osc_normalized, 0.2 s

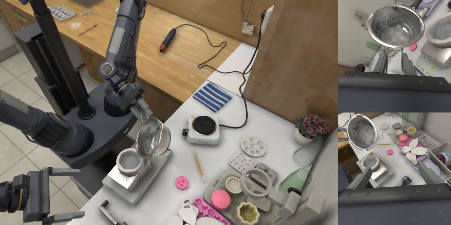R 410 -300 331, 45 69 -57, 84 -55 0, 110. L 345 48 258, 91 -14 -40, -41 -49 -77, 34. Camera 744 -323 965, -38 49 -79, 79 61 0

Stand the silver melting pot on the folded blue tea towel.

[0.000, 0.003, 0.001, 0.000, 0.000, 0.000, -1.00, -0.009, 0.270, 0.005, -0.181, 0.128, 0.081, 1.00]
